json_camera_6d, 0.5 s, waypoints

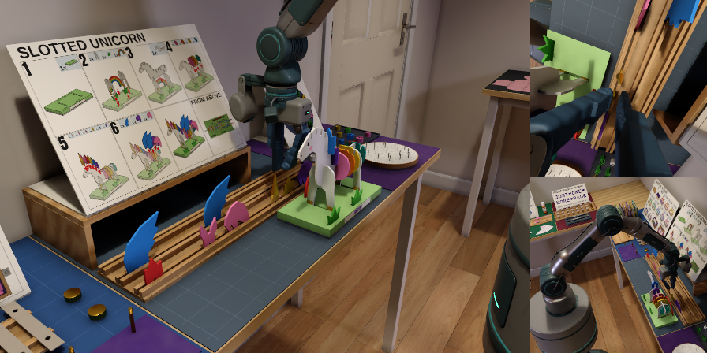R 32 -25 960, 0 91 41, -83 -23 51, 11. Base. Camera 471, 0 -91 -41
{"arm": {"position": [0.032, -0.025, 0.960], "rotation": [-0.563, 0.338, -0.754, -0.827, -0.234, 0.512], "gripper": 0.011}, "base": [0.000, 0.000, 0.000]}

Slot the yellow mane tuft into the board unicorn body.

{"arm": {"position": [0.036, 0.030, 0.984], "rotation": [-0.598, 0.335, -0.728, -0.801, -0.254, 0.541], "gripper": 0.011}, "base": [0.000, 0.000, 0.000]}
